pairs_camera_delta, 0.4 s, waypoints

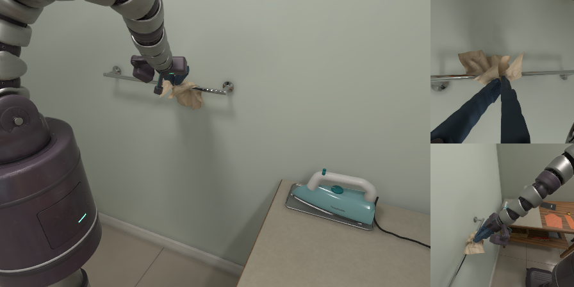R -158 -246 1162, 7 10 99, -100 -2 7, 1. Camera 1599, -2 -86 -52

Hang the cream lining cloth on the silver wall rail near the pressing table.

position x=-3 y=+18 z=+1 rotation rx=-1.0 ry=+0.9 rz=+0.6 grip=-1
